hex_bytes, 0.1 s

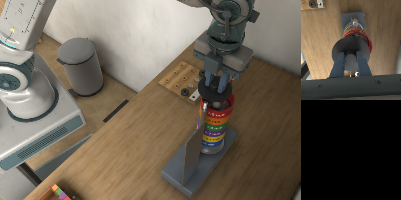R 126 509 433, -1 100 0, 76 1 -64, 23. Base. Camera 822, -4 79 61, 100 5 0

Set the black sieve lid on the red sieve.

80182B800800800800DFE800800800
